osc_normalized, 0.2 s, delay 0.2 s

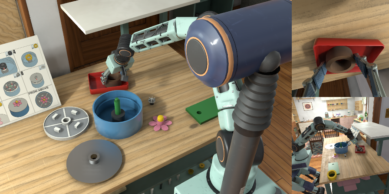R 727 46 40, 52 0 -85, 0 100 0, 79. Camera -370 543 932, 65 -40 -64, -53 -85 -1

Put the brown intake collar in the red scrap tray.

[0.000, 0.000, 0.000, 0.000, 0.000, 0.000, -0.36]
